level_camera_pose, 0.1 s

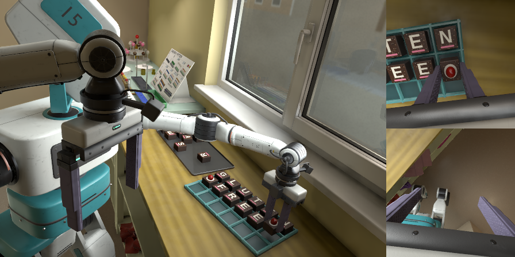R -118 356 435, 0 100 0, -49 0 -87, 128. L 333 664 761, 0 100 0, 58 0 -81, 40. Base. Camera 726, 4 42 91, 99 -10 0
R471589359500600500451500413128 L583666440500600500558500419040 B500500500

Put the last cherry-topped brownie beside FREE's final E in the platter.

R470589359 L583670440500600500558500419040
